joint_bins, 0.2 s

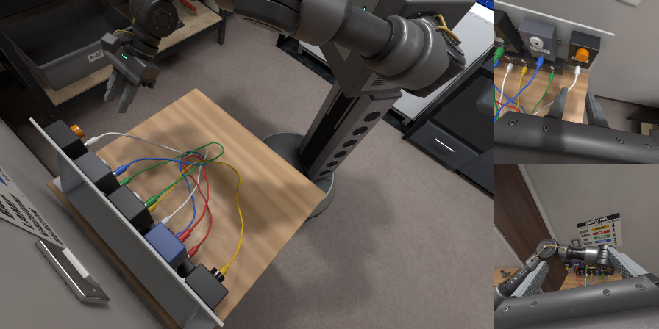R joints 115 40 -52 141 -61 -20 -23, 410 -43 544, 57 82 -7, 81 -58 -8, 110. L joints 111 -2 -122 68 -76 -7 13, 712 140 200, 53 36 -77, 56 -83 1, 34. Torso joints 698. Base. Camera 592 605 699, -23 -45 -86, -96 23 14

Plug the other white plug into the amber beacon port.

128 127 128 127 128 128 128 255 142 122 120 147 131 141 148 78 128 128 128 128
